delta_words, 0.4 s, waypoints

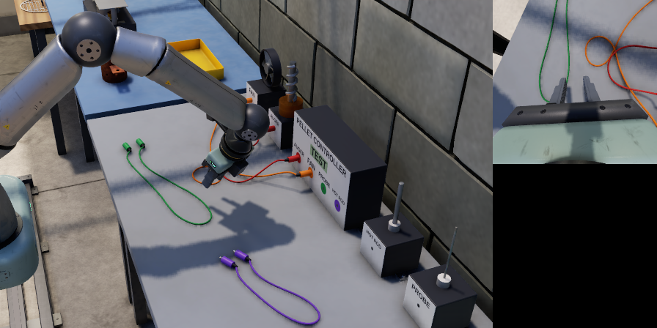R -72 858 1221, -38 86 32, 64 0 76, 32. Base. Camera 925, 0 56 83, 100 -1 0

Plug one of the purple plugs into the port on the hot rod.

R up 1 near 1 cw 1 B500385500
